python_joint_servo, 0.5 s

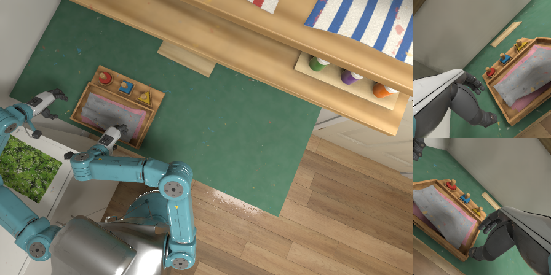R joints 139 1 -92 93 87 -100 108, 511 37 1003, 0 0 -100, 94 -35 0, 47, tips 15 16 125, 21 78 125, 4 78 125. L joints 117 54 -72 92 85 -80 18, 622 278 1004, 0 0 -100, -94 35 0, 60, tips 15 -9 125, 21 -84 126, 4 -84 125. Torso joints 140. Base. Camera 437 -305 1932, 11 0 -99, 6 -100 0
right.servo_j([2.431, 0.026, -1.609, 1.615, 1.518, -1.745, 1.884])
right.gripper.move(0.047)
right.move_thumb(0.015, 0.016, 0.125)
right.move_index(0.021, 0.078, 0.125)
right.move_middle(0.004, 0.078, 0.125)
left.servo_j([2.040, 0.945, -1.263, 1.609, 1.481, -1.397, 0.320])
left.gripper.move(0.060)
left.move_thumb(0.015, -0.009, 0.125)
left.move_index(0.021, -0.084, 0.126)
left.move_middle(0.004, -0.084, 0.125)
torso.move(0.140)
base.move(0.000, 0.000, 0.000)

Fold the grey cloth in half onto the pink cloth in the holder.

finish()
